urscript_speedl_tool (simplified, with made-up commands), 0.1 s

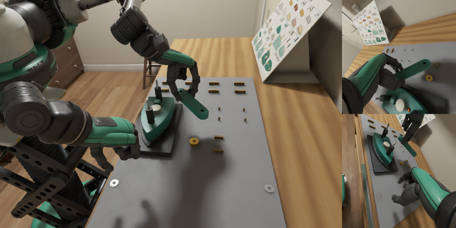R -134 350 319, -1 100 1, 79 0 61, 25, tips 15 19 125, 15 75 126, 6 43 74, -10 40 66, -21 39 59. L 10 321 513, 6 99 -9, -86 0 -51, 22, tips 14 -26 125, 25 -63 126, 7 -64 125, -10 -42 56, -22 -41 51. Base. Camera 442, -5 60 80, 100 9 0

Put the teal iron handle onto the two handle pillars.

right: speedl(in_tool([0.000, 0.000, 0.000, 0.00, 0.00, 0.00]), a=5)
right: rq_move(188)
right: set_thumb([0.000, 0.000, 0.000])
right: set_index([0.000, 0.000, 0.000])
right: set_middle([0.000, 0.000, 0.000])
right: set_ring([0.000, 0.000, 0.000])
right: set_little([0.000, 0.000, 0.000])
left: speedl(in_tool([-0.067, 0.061, -0.077, -0.08, -0.01, 0.75]), a=5)
left: rq_move(235)
left: set_thumb([0.000, 0.000, 0.000])
left: set_index([0.000, 0.000, 0.000])
left: set_middle([0.000, 0.000, 0.000])
left: set_ring([0.000, 0.000, 0.000])
left: set_little([0.000, 0.000, 0.000])
set_base([0.000, 0.000, 0.00])
